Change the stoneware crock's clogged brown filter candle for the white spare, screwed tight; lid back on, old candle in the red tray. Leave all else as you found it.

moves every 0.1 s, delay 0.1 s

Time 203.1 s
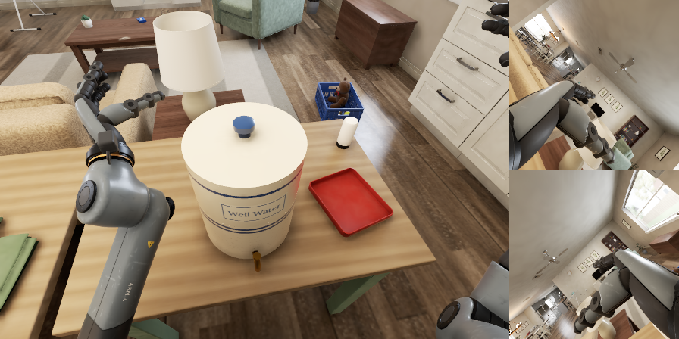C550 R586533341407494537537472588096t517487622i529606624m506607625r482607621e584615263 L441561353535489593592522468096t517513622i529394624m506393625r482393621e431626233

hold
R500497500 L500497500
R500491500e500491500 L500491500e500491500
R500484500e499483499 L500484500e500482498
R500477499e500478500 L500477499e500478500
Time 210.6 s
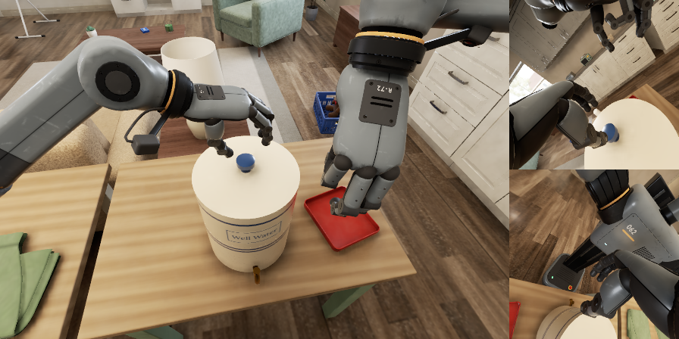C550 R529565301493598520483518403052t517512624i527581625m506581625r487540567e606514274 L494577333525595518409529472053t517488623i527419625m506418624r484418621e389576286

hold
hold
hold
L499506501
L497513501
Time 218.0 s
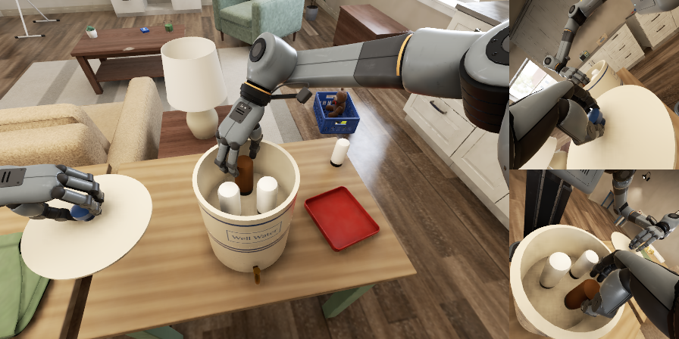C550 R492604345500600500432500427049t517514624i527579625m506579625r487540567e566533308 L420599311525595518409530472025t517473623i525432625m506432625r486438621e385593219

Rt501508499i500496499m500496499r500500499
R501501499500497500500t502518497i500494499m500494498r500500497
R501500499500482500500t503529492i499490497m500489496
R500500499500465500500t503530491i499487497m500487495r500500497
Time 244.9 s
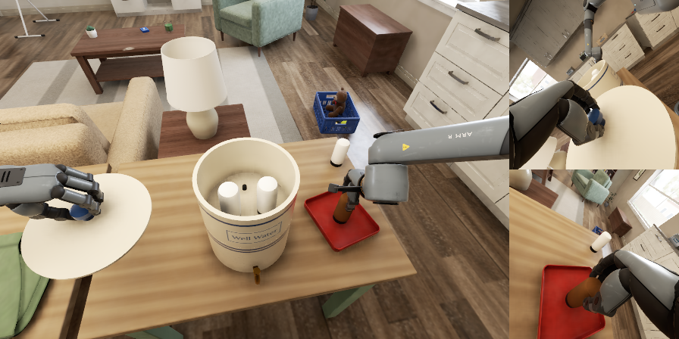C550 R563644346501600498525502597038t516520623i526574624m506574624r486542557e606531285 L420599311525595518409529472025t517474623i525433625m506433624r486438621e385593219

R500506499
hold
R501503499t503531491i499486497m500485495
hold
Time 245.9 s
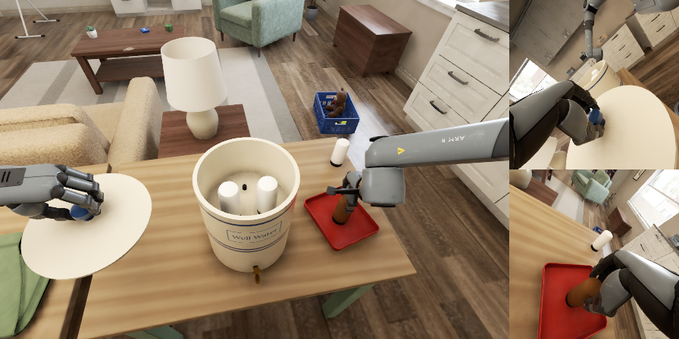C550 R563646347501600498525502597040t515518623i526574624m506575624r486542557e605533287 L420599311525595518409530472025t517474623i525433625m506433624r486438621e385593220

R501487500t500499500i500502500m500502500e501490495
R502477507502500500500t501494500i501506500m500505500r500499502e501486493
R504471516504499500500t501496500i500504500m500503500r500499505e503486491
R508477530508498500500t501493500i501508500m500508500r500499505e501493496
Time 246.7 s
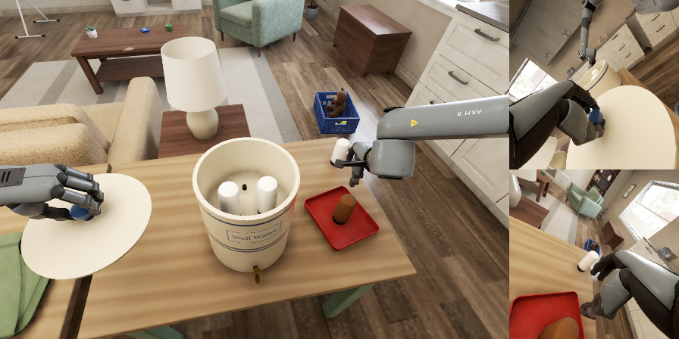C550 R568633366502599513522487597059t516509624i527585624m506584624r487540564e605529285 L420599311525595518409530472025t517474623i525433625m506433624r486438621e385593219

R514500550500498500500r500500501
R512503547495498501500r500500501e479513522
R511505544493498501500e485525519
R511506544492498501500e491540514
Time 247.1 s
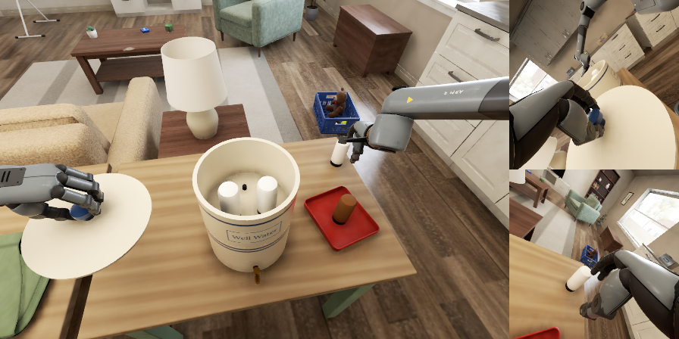C550 R573633387502599515519485597060t516508624i527585624m506584624r487540566e598534294 L420599311525595518409530472025t517474623i525433625m506433624r486438621e385593219

R511507544491498501500e486550515
R510507535492498502500e481548515
R506506523495498502500e481534511
R503504512498499501500
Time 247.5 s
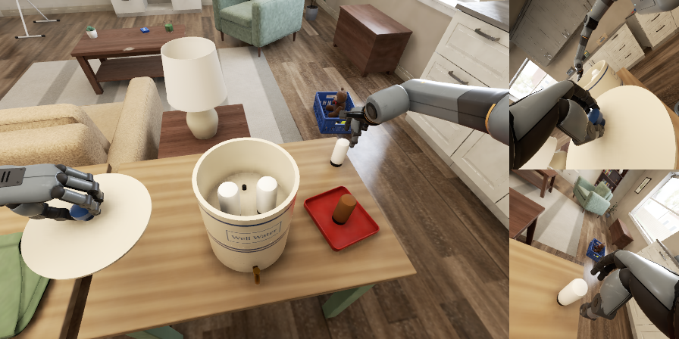C550 R577636405501600502516498599060t516508624i527585624m506584624r487540567e591553301 L420599311525595518409529472025t517474623i525433625m506433624r486438621e385593219

R501501504
hold
hold
hold
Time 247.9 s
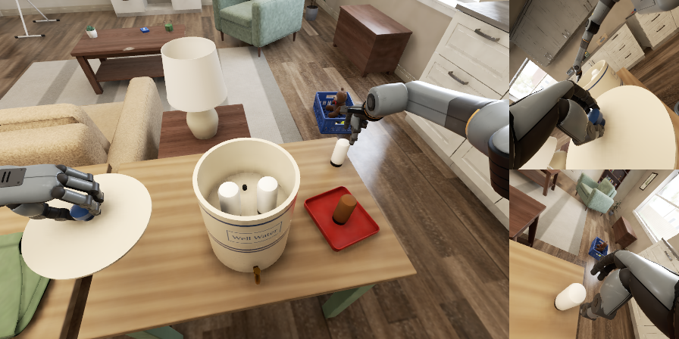C550 R579637408500600500515500599060t516508624i527585624m506584624r487540567e588558302 L420599311525595518409530472025t517474623i525433625m506433624r486438621e385593219

R496502499
R492504498
R489508497
R489512497t500501500i500499500
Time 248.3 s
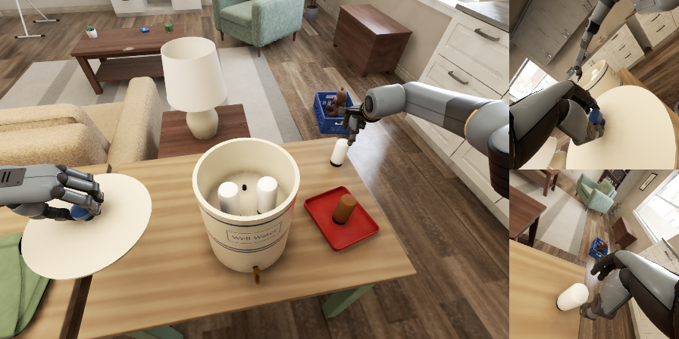C550 R577638408500600500515500599060t516508624i527585624m506584624r487540567e587558302 L420599311525595518409530472025t517474623i525433625m506433624r486438621e385593219

R492515498t500505500i500497500m500498500r500500499
R498514499t500502500r500501500
R500512499t500504500i500497500r500501500
R500510499t501512499i499493500m500494500r500500498
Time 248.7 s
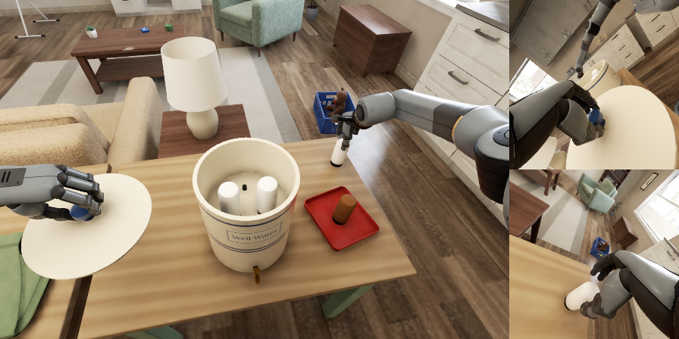C550 R574644407500600500515500599055t517511624i527583624m506583624r487540566e585561303 L420599311525595518409530472025t517474623i525433625m506433624r486438621e385593219

R501506500t500504500i500495500m500496500r500499500
R501502500t500507500i499491500m500491500
Rt500499500i500496500m500495500
R500500499t501512498i500496499m500496499r500501499
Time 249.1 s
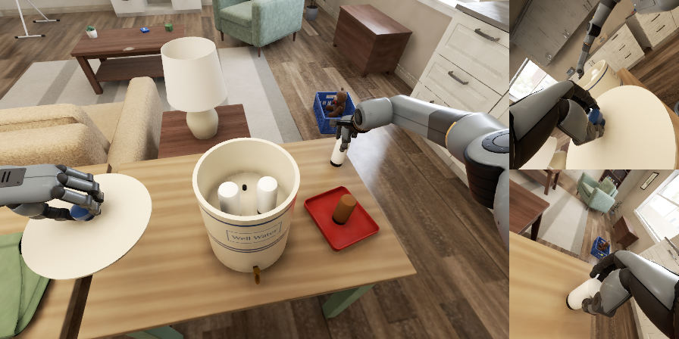C550 R574647407500600500515500599043t517517623i526576624m506578624r487540566e584563303 L420599311525595518409530472025t517474623i525433625m506433624r486438621e385593219

Rt502524495i499492499m500492498r500500497
Rt503532491i499488498m500488496
R501496500t502528492m500486496r500500497
R501492500i499485496m500483495r500500497
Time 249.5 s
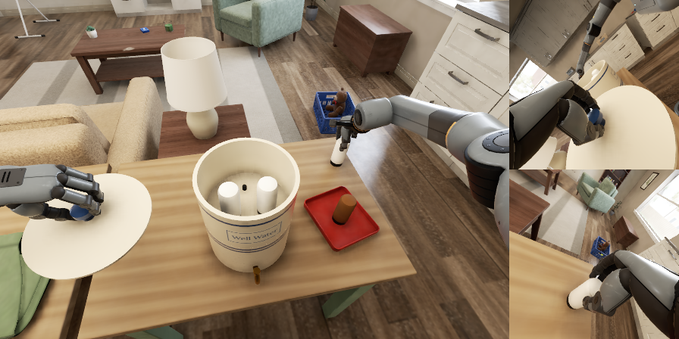C550 R573647407500600500516500599037t517522623i526573624m506577624r487540564e584563303 L420599311525595518409530472025t517474623i525433625m506433624r486438621e385593219

R500489500t501522494i499488497m500486496r500500497
R500490499t501520495i499489498m500487497r500500497
R501492499t502523494i499489498m500486496r500500497
Rt502526493i499487498m500485496
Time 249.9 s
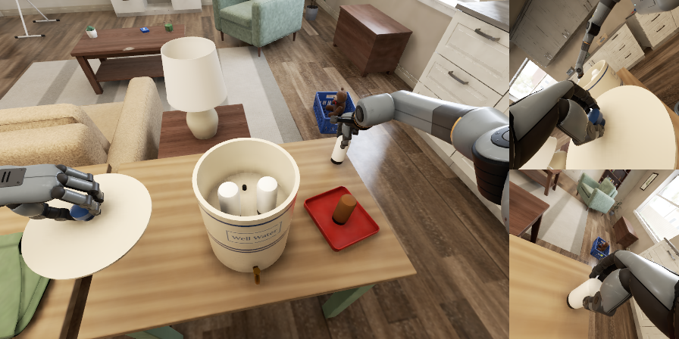C550 R573643407500600500515500599037t517521623i526573624m506576624r487540560e585560303 L420599311525595518409530472025t517474623i525433625m506433624r486438621e385593219

Rt503529491i499486497m500483495r500501498
Rt503531490i499485496
R500498499t503530491
R500493499t503529491r500501499
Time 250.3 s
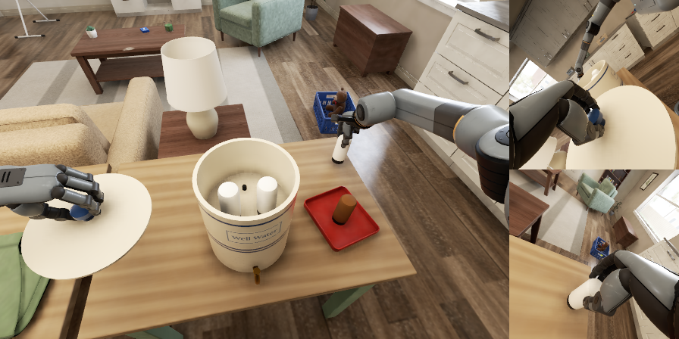C550 R574643407500600500515500599036t517522623i526572624m506576624r487541558e585560303 L420599311525595518409530472025t517474623i525433625m506433624r486438621e385593219

R500485499501500500500
R498473498502499500500i499487497m500484495r500501499
R496462496503499500500
R489456490503499501500t503528492r500501500
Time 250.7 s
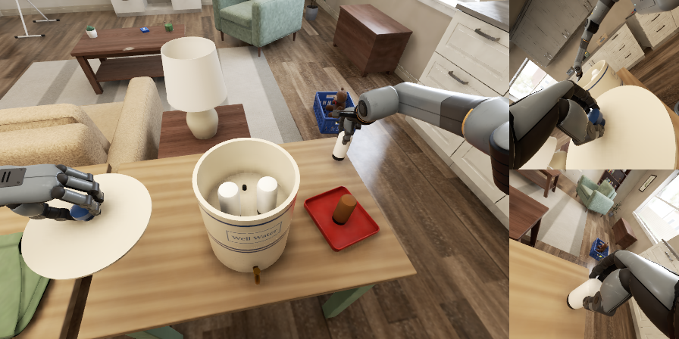C550 R573637407500600501515499599036t517521623i526572624m506576624r487542557e588555302 L420599311525595518409530472025t517474623i525433625m506433624r486438621e385593219

R481456483503499501500
R474459479503498501500
R470462477503498501500
R469464475503499501500
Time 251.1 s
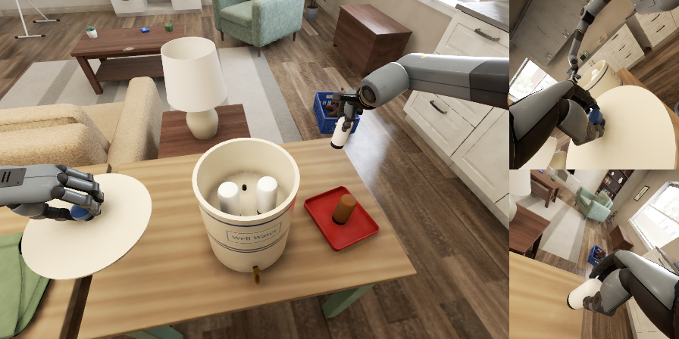C550 R565618401498600507513493599036t517521623i526572624m506576624r486543557e594538298 L420599311525595518409530472025t517474623i525433625m506433624r486438621e385593219

R469464475503499501500e500465487
R468463475503499501500t503527492i499488497m500485496
R468463476503499500500
R469464476503498500500
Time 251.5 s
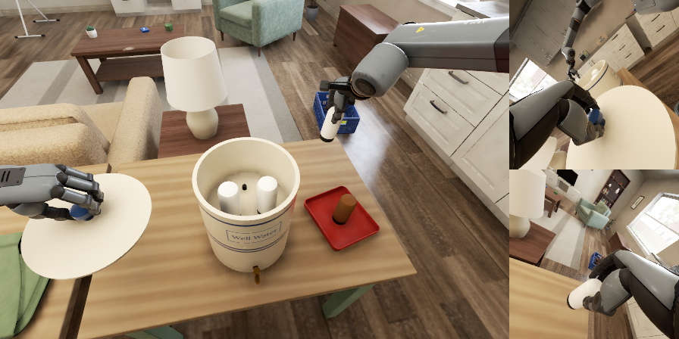C550 R551602391497599512511488599036t517521623i526572624m506576624r486543557e595522291 L420599311525595518409530472025t517474623i525433625m506433624r486438621e385593219

R469464475503498501500
R469464475503499501500
R469463476503499501500
R468464476503498501500
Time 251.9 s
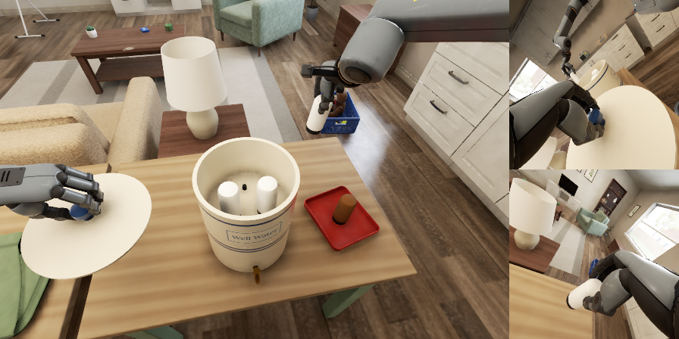C550 R538587380496598518509483598036t517521623i526572624m506576625r486543557e594513286 L420599311525595518409530472025t517474623i525433625m506433624r486438621e385593219

R467466475503498501500
R466471473502499500500e489481493
R463476471500498500500e486482496
R460483470496496499500e483486501
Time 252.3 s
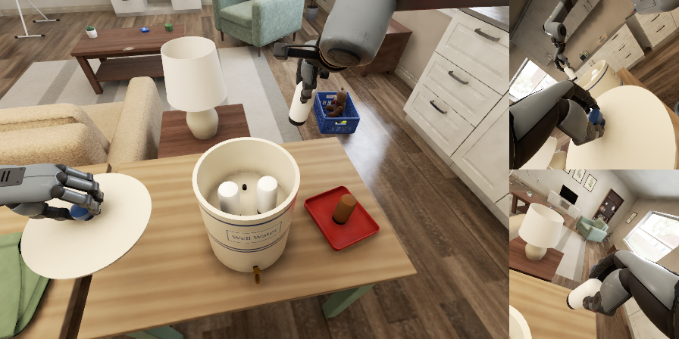C550 R523573370494597522507479597036t517521623i526572624m506576625r486543557e592505282 L420599311525595518409529472025t517474623i525433625m506433624r486438621e385593219

R459490471493495497500
R458496471491494497500
R458500470491494497500
R462502472492494497500
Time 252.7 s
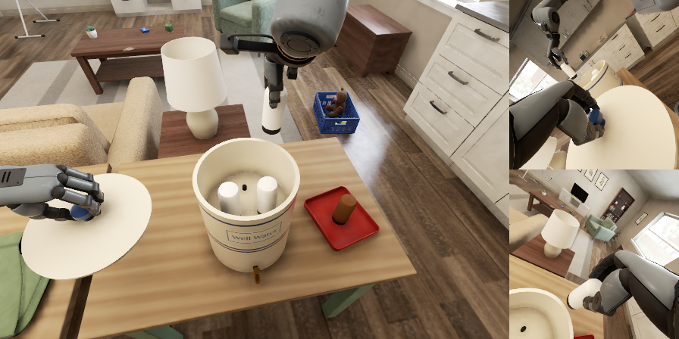C550 R505568356496599513500487599036t517521623i526572624m506576625r486543557e583500284 L420599311525595518409530472025t517474623i525433625m506433624r486438621e385593219

R467504476492495498500
R480508485494497499500
R493511494497498499500
R499507498498499500500
